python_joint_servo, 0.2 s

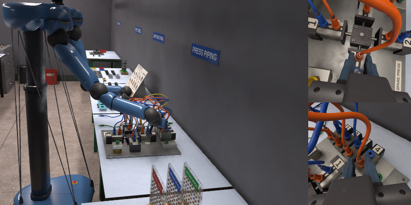R joints 24 38 43 55 -82 -94, 681 -282 928, 38 72 -58, 88 -47 0, 24. L joints -31 14 84 30 -71 -51, 484 -155 891, 12 -63 -77, -98 -18 0, 24. Torso joints 736. Base. Camera 472 -1862 1559, 9 95 -29, 100 -7 7
right.servo_j([0.415, 0.671, 0.758, 0.963, -1.431, -1.643])
right.gripper.move(0.024)
left.servo_j([-0.547, 0.242, 1.462, 0.528, -1.243, -0.894])
left.gripper.move(0.024)
torso.move(0.736)
base.move(0.000, 0.000, 0.000)

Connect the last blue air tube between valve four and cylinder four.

right.servo_j([0.443, 0.652, 0.824, 0.973, -1.480, -1.626])
left.servo_j([-0.525, 0.220, 1.537, 0.536, -1.295, -0.887])
